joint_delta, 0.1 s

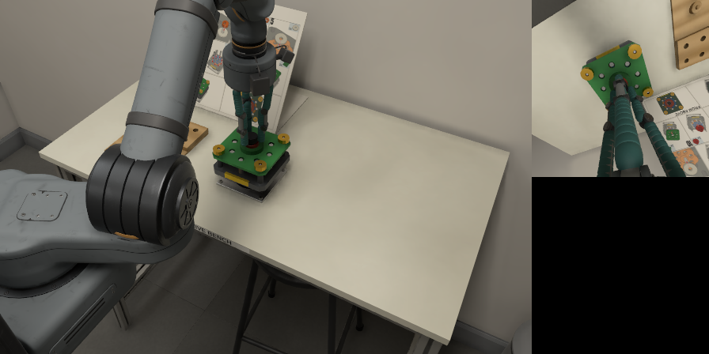R joints 62 -76 45 85 -15 58 160, 552 -30 128, 0 0 -100, -32 95 0, 27. Torso joints 842. Base. Camera -146 -461 781, 63 36 -69, 49 -87 0

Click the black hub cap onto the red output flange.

R506493514492501495501494 T501
